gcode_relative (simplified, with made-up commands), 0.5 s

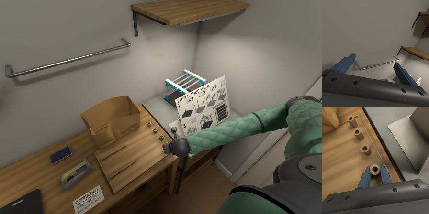R 548 -245 30, 59 1 -81, 1 -100 0, 25. L 620 332 679, 91 -40 -7, -39 -92 6, 110. Base. Head -22 45. Camera 135 -29 812, 66 -26 -71, -37 -93 0

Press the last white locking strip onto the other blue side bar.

T1 G91 G1 X-2.7 Y-0.8 Z0.0 A0.0 B0.0 C-0.2 S0.6
